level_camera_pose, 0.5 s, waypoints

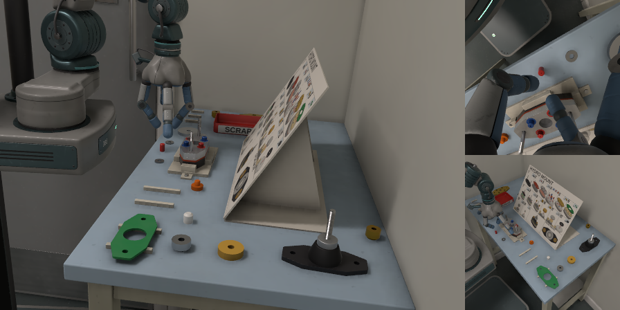R -133 352 1069, 0 100 0, 99 0 17, 21, tips 0 -20 157, 124 0 138, 0 20 157, -124 0 138. Base. Camera 430, 3 37 93, 100 -7 0
R467588517500600500599500517021t500500500i500500500m500500500r500500500 B500500500

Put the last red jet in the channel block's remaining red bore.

R465591518500600500598500518021i499500500m500501500
